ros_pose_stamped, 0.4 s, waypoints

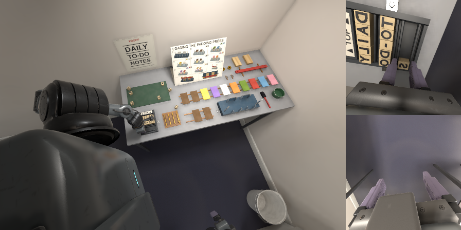R 275 -281 971, 0 0 -100, 0 -100 0, 94. L 89 365 839, 0 0 -100, -19 -98 0, 32. Base. Head 66 69. Camera 183 51 1753, 15 33 -93, 91 -41 0
right_pose: {position: {x: 0.2748, y: -0.2808, z: 0.9708}, orientation: {x: -1.000, y: 0.000, z: 0.000, w: 0.000}}
right_gripper: {position: 0.0940}
left_pose: {position: {x: 0.0888, y: 0.3646, z: 0.8389}, orientation: {x: 0.996, y: -0.093, z: -0.001, w: 0.001}}
left_gripper: {position: 0.0317}
base: {forward: 0.0000, left: 0.0000, turn_left: 0.000}
head: {pan: 1.150, tilt: 1.199}

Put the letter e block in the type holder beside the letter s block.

right_pose: {position: {x: 0.2747, y: -0.2807, z: 0.9708}, orientation: {x: -1.000, y: 0.000, z: 0.000, w: 0.000}}
left_pose: {position: {x: 0.0898, y: 0.3985, z: 0.8559}, orientation: {x: 1.000, y: 0.007, z: 0.000, w: 0.001}}
left_gripper: {position: 0.0457}
